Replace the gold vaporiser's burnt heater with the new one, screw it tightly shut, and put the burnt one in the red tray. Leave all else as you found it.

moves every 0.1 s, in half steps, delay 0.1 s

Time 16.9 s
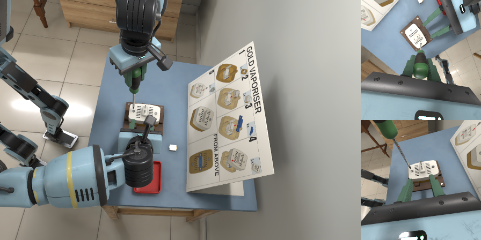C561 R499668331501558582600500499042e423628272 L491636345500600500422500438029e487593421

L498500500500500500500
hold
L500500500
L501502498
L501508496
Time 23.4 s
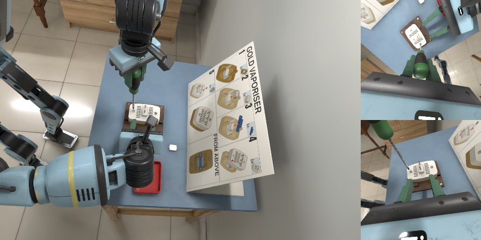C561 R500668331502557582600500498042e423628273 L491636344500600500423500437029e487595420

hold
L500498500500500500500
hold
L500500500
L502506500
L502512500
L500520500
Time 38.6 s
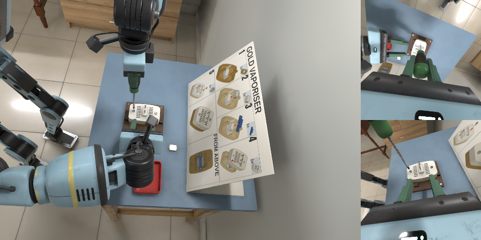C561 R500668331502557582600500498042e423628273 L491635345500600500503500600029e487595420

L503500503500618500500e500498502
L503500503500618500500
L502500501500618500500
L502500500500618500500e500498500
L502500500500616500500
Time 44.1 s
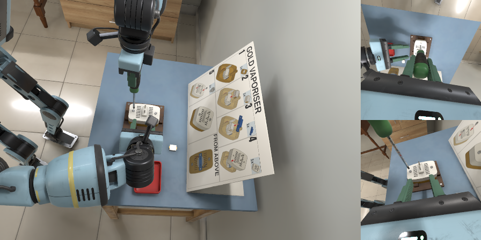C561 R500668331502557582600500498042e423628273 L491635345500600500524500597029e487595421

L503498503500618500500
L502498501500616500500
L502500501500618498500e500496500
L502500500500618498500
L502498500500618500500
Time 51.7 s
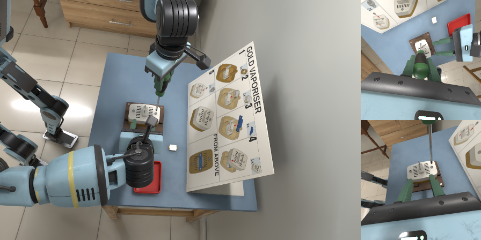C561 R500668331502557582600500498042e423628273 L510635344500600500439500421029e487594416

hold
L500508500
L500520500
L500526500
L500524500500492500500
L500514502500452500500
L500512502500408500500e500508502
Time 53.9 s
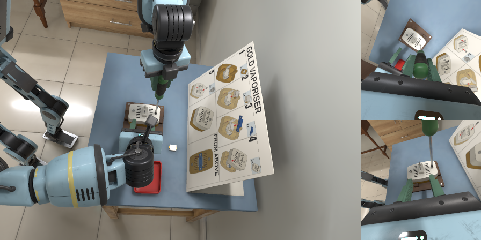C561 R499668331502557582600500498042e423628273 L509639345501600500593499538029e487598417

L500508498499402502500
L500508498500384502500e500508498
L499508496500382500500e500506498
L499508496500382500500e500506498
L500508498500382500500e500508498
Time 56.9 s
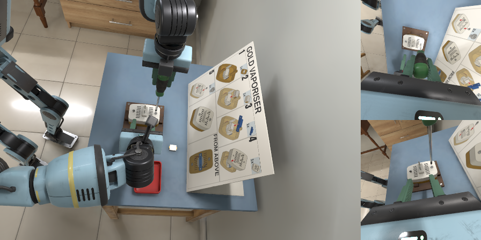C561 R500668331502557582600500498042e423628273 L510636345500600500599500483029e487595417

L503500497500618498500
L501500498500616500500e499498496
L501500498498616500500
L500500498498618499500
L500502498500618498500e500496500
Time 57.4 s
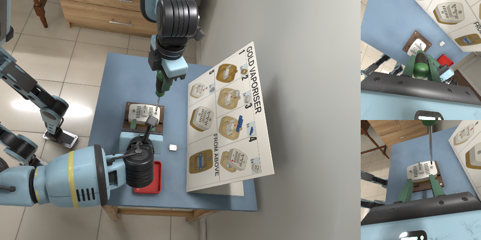C561 R500668331502557582600500498042e423628273 L511636345500600500520500402029e487595417

L499498496500618500500
L499498496500610500500
L500506498500570500500
L500512500
L500518500
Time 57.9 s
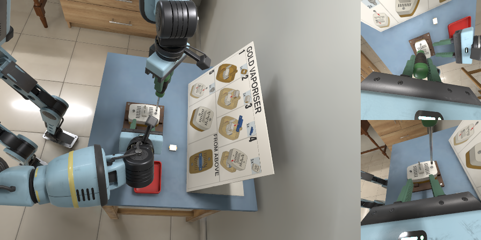C561 R500668331502557582600500498042e423628273 L510636344500600500440500420029e487595416

L500522500500492500500
L500516502500452500500e501502504
L501508504500408500500e501500504
L501506504500386502500e501504504
L500506502500382502500
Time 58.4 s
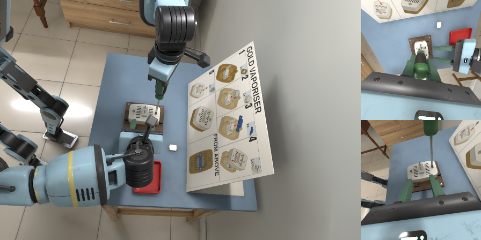C561 R499668331502557582600500498042e423628273 L511639344501600500480500402029e487596417

L499506502500382502500
L499506502500382502500e500502502
L499506502500380502500
L499506502500380502500
L496506501500382502500
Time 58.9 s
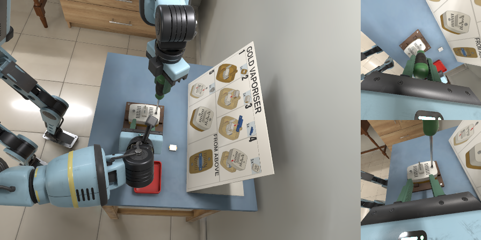C561 R500668331502557582600500498042e423628273 L511639345500600500570500429029e487596417

L496506501500382500500e500504502
L496506501500380500500
L498506500499382502500
L498506499499382502500e500506502
L498506499500382502500
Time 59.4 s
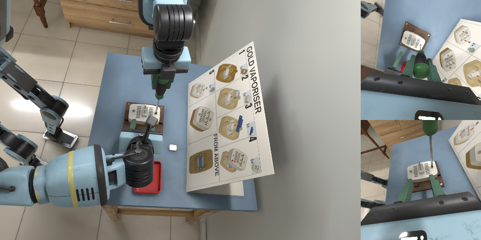C561 R500668331502557582600500498042e423628273 L510639345500600500596499529029e487598417

L497506497500380500500
L498506499500380500500
L500506498500380500500e500506498
L501506498499382502500
L501506498500382502500e500504498
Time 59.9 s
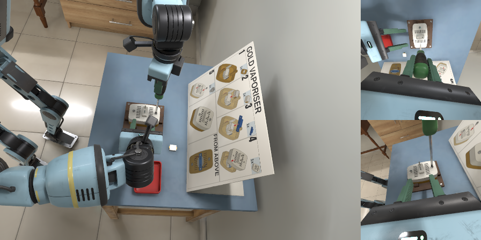C561 R500668331502557582600500498042e423628273 L509639345500600500518500598029e487599417

L501506496500382500500
L501506496500380500500
L501506498500388500500e500506498
L502506500500430500500
L502506500500474500500
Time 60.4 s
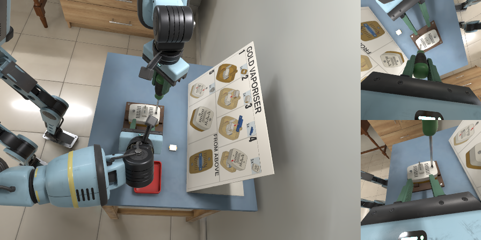C561 R500668331502557582600500498042e423628273 L509639344500600500423500563029e487600416

hold
L500506500
L500504500
L500490500
L500476500500508500500
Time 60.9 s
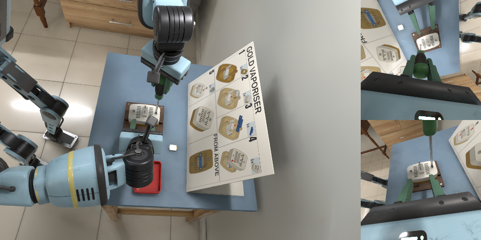C561 R500668331502557582600500498042e423628273 L509639344500600500416500554029e487600416

L498476500500548500500
L499490502500592500500
L499498502500612500500e500494506
L499500504500616500500
L499498504500616500500
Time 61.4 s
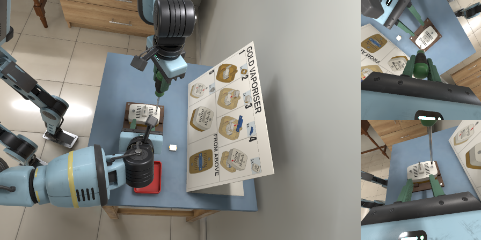C561 R500668331502557582600500498042e423628273 L509636344500600500458500591029e487598416

L500500502498616500500e501494504
L500500502498618500500
L503500503500618500500
L502500501500618498500
L502500501500616498500e500492502
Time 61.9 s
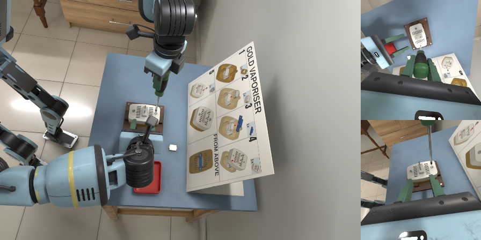C561 R500668331502557582600500498042e423628273 L509636345500600500561500579029e487597417

L502498501500616500500
L502498501500618500500
L502500500500618500500
L504500499500618500500e500492500
L503500497498618500500
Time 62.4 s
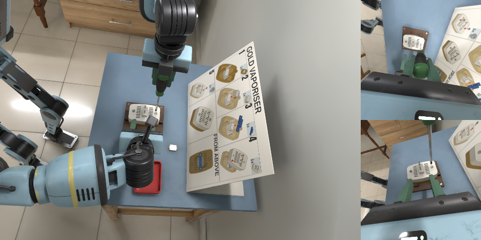C561 R500668331502557582600500498042e423628273 L510636345500600500596500472029e487596417

L501500498498618499500
L501500498498618499500
L501500498500616500500e499496496
L501498498500616500500
L499498496500618498500
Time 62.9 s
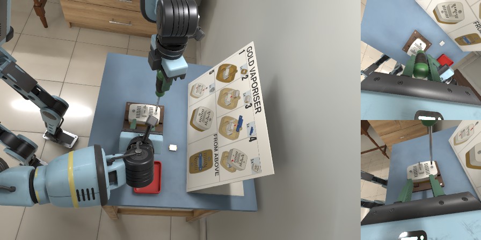C561 R500668331502557582600500498042e423628273 L511636345500600500530500405029e487595416

L500500498500618498500e500494500
L500500498500608500500
L500504498498568500500
L498512499498526500500
L500518500
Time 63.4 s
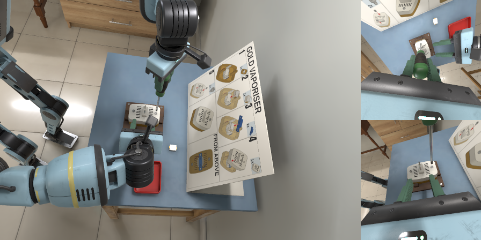C561 R500668331502557582600500498042e423628273 L510636344500600500441500419029e487595416

L500522500500492500500
L500516502500452500500
L500506502500408500500e500502502
L500506502500386502500
L500506502500382502500
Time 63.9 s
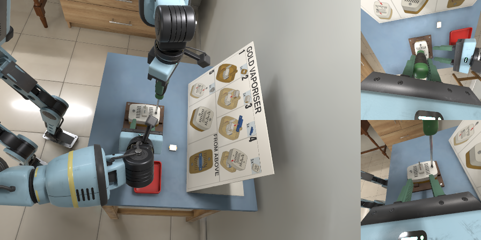C561 R500668331502557582600500498042e423628273 L511639344500600500469500405029e487597417

L499506504500382502500e501504504
L499506504500380502500
L499506502500380502500
L497506503500382502500
L496506501500382502500e500504502
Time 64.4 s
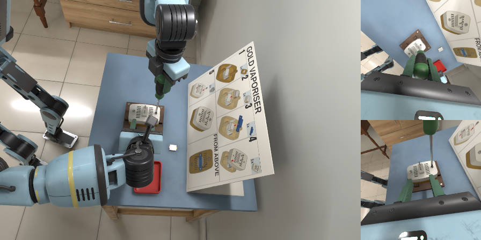C561 R500668331502557582600500498042e423628273 L511639345500600500570500429029e487598417

L496506501500380502500
L496506501500382502500
L496506499500382502500
L498506499500382502500e500504500
L498506499500380502500
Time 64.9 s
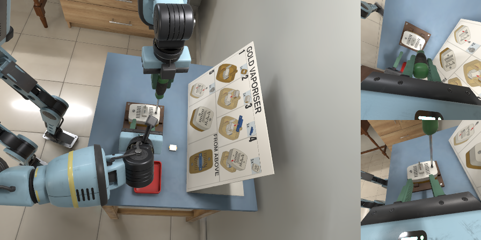C561 R500668331502557582600500498042e423628273 L510639345501600500596499529029e487599417

L498506499500380502500
L497506497500380500500
L497506497500382500500e500504498
L499504496500382502500
L501506498499382502500
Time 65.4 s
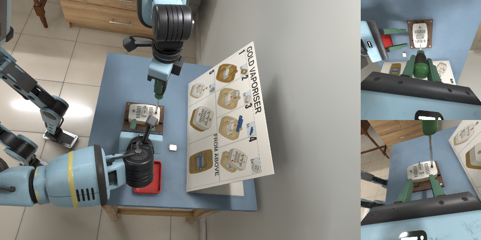C561 R500668331502557582600500498042e423628273 L509639345501600500518499598029e487600416

L501506498500380500500
L501504498500382500500e500504498
L501504498500388500500
L502506500500428500500
hold
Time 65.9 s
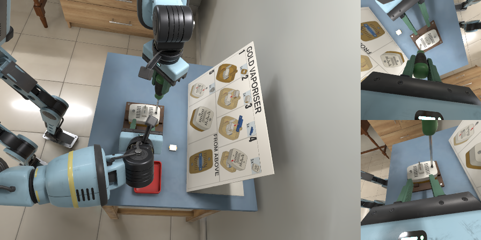C561 R500668331502557582600500498042e423628273 L509639344500600500423500563029e487601415

hold
hold
L500488500e502480500
L500474500500508500500e502464501
L500476500498548500500e501468506
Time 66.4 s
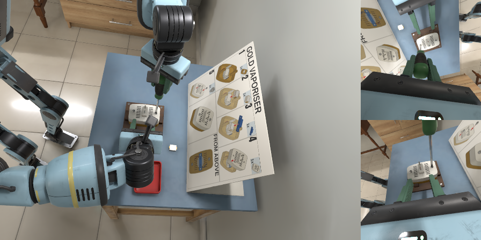C561 R500668331502557582600500498042e423628273 L509638344500600500416500554029e487600415

L499490502498592500500
L499498502500612500500
L499500502500616500500
L499500502500618500500
L501500504500618500500e500494502
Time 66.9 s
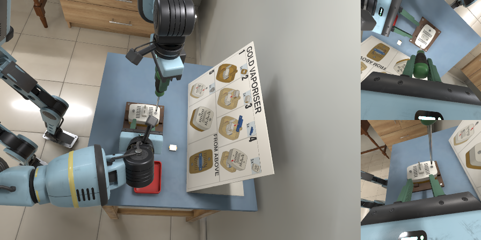C561 R500668331502557582600500498042e423628273 L509635344500600500478500598029e487597416

L501500504500616500500
L502500501500616498500
L502500501498618499500e501494504
L502498501500618500500
L502498501500618500500
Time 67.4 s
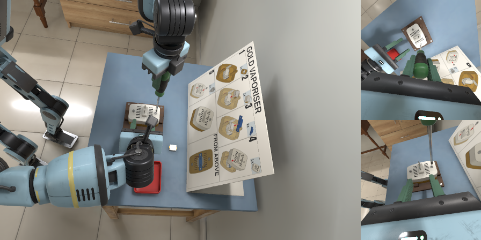C561 R500668331502557582600500498042e423628273 L509636345500600500576500564029e487596417

L502500501500616500500
L502500501500616500500e500494500
L502498500500618498500
L504498499498618499500
L503500497498618500500
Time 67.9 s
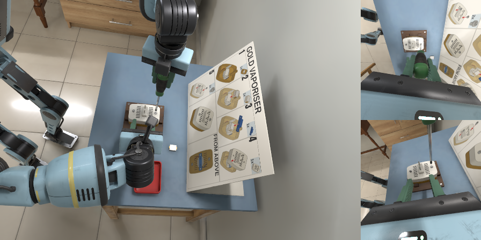C561 R500668331502557582600500498042e423628273 L510635345500600500593500462029e487595417

L501500498500618500500e500494498
L501500498500618498500
L501500498500618498500
L499500496500618500500
L499500496500618500500e499496496
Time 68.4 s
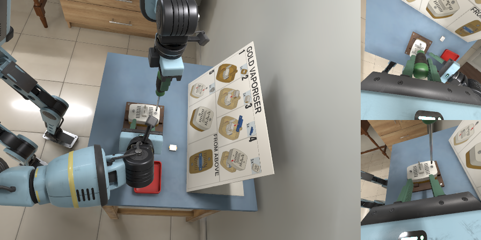C561 R500668331502557582600500498042e423628273 L511635345500600500509500400029e487595416

L499500496498608500500
L500504498498570500500
L500512500
L500518500
L500522500500492500500
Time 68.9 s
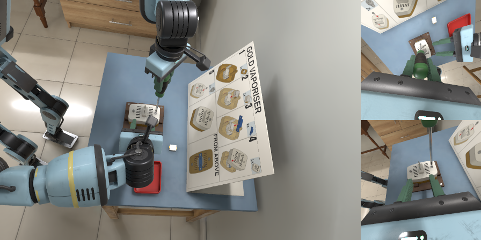C561 R500668331502557582600500498042e423628273 L510637344500600500439500421029e487595416

L500516502500452500500e501504504
L500506502500408500500e501500504
L500504502500386500500
L500504502500382502500
L499504502500382502500e500504502
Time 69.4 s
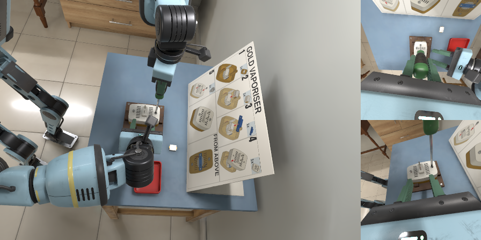C561 R500668331502557582600500498042e423628273 L511639344500600500490500400029e487596417

L499504502500380500500
L497504503500382500500
L497504503500382502500e500506502
L498504500500380502500
L498504500500380502500e500504500
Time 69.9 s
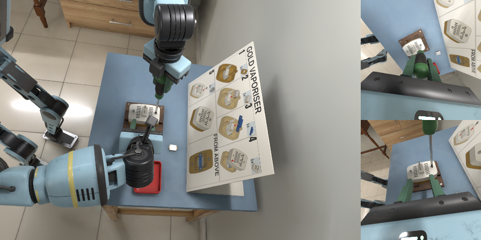C561 R500668331502557582600500498042e423628273 L510639345501600500584500445029e487597417

L496504501500380500500
L496504499500382500500e500500502
L498504499499382502500
L498504499499382502500
L497504497500380500500
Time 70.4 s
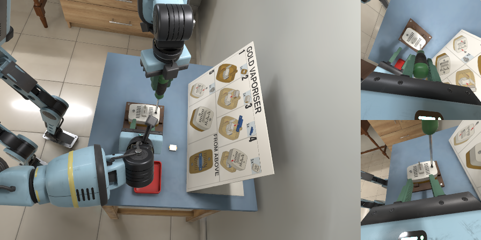C561 R500668331502557582600500498042e423628273 L509639345500600501587500549029e487598417

L497504497500380500500e500504498
L499504496498380500500
L501504498498382500500
L501504496500382500500
L501504496500382500500e500504498
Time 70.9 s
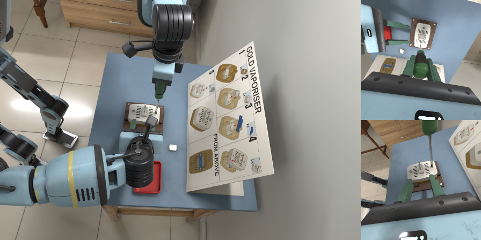C561 R500668331502557582600500498042e423628273 L509639345500600500497500600029e487599416

L501504498500382500500
L503504497498390500500
L502504500500430500500
L502504500500472500500
L500504500
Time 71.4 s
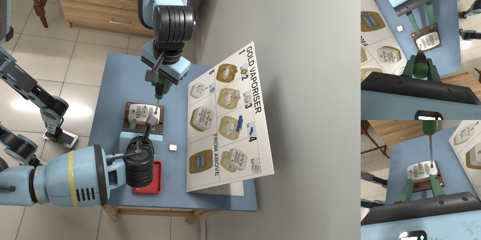C561 R500668331502557582600500498042e423628273 L509639344500600500417500556029e487601415

hold
L500502500
L500488500e500486502
L500474500498508500500e503464503
L500474502498550500500e502462508
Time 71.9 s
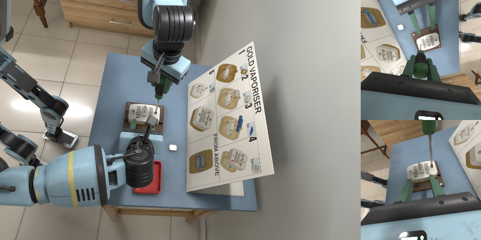C561 R500668331502557582600500498042e423628273 L509638344500600500416500554029e487600415

L499490502500592500500
L499498502500612500500
L499500502500618500500
L499498502500618500500e500494502
L499498502500618498500
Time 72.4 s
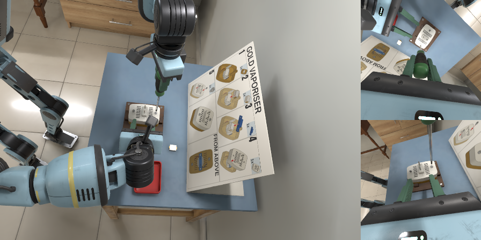C561 R500668331502557582600500498042e423628273 L509635344500600500478500598029e487596416

L501500504500618498500
L503500503500618500500e499500504
L503500503500616500500
L502500501500616500500e500494500
L502502501500618500500
